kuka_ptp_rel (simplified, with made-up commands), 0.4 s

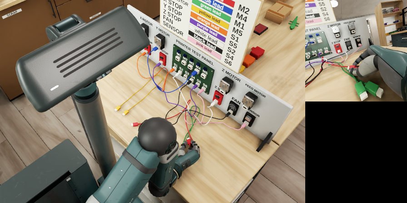R joints -94 49 136 -85 60, -14 516 13, -58 70 -42, 65 70 29, 4, tips 18 33 125, 16 61 126, 6 44 74. Torso joints 612. Base. Camera 296 27 1009, -45 42 -78, 69 73 -1

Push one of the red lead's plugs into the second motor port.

GRIP(0.1)
SET_thumb({thumb_x 0.0, thumb_y 6.1, thumb_z -1.9})
SET_index({index_x 1.2, index_y -5.8, index_z -2.2})
SET_middle({middle_x 0.3, middle_y 0.1, middle_z -5.2})
